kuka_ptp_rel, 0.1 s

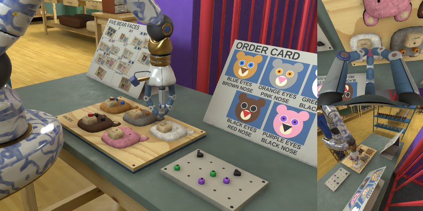R joints 25 30 9 108 -8 42 -64, 482 -142 88, 1 -1 -100, 62 78 -1, 9, tips 0 -13 146, 11 6 146, -10 6 146. Torso joints 580. Base. Camera -158 -793 488, 64 66 -38, 72 -69 0

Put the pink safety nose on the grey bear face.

PTP_REL {A1 -2.44, A2 -0.46, A3 0.94, A4 0.97, A5 -0.34, A6 -0.47, A7 1.55}
GRIP(0.0)
SET_thumb({thumb_x 0.0, thumb_y -2.7, thumb_z 1.7})
SET_index({index_x 3.0, index_y 1.5, index_z 2.5})
SET_middle({middle_x -3.8, middle_y 2.0, middle_z 2.9})
